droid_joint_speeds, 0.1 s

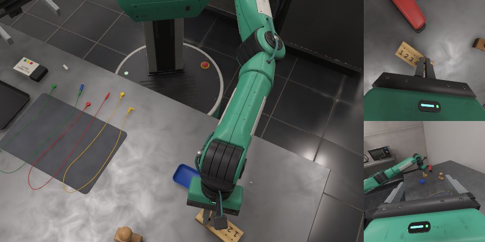R joints 79 101 -45 135 -67 31 3, 449 -316 307, 78 61 -14, 62 -79 0, 110. L joints 89 -3 -61 32 -120 86 10, 853 23 45, 29 -10 -95, -34 -94 -1, 5. Torso joints 454. Camera 1028 -69 839, -49 7 -87, 13 99 1

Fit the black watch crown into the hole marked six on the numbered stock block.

[0.00, 0.00, 0.00, 0.00, 0.01, 0.00, -0.01, 0.00, -0.08, 0.06, -0.02, 0.30, -0.02, 0.06, 0.20, 0.94, 0.000]
